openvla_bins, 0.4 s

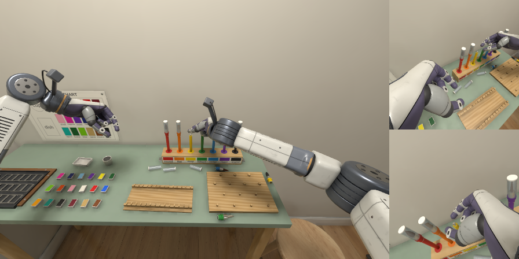R -8 -2 678, -76 22 62, 50 -40 77, 9, tips 15 30 124, 16 64 125, 6 43 74, -10 40 65, -22 39 59. L -273 3 538, 56 80 21, -32 44 -84, 13, tips 15 -27 124, 15 -66 126, 6 -43 74, -10 -40 66, -21 -39 60. Base. Camera 558, 0 -84 -55

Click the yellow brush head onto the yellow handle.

190 155 117 109 166 154 32 127 121 130 127 135 130 128 128 130 128 128 130 128 128 129 128 128 128 128 128 128 35 128 128 128 128 128 128 128 128 128 128 128 128 128 128 128 128 128 128
